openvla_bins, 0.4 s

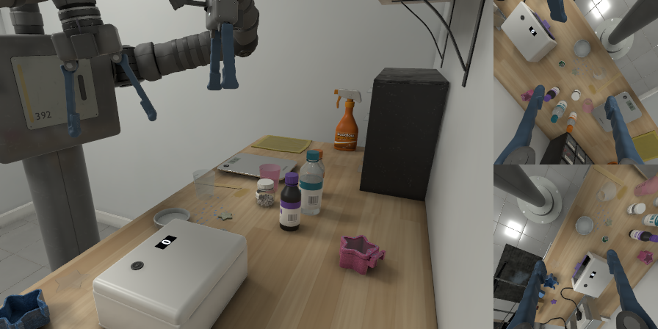R -246 -79 601, 16 92 35, 96 -24 17, 124. L -55 -174 704, -1 98 20, -31 -19 93, 124. Camera 385, 0 -94 -35

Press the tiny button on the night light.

155 140 130 158 229 146 255 194 166 90 105 21 117 255
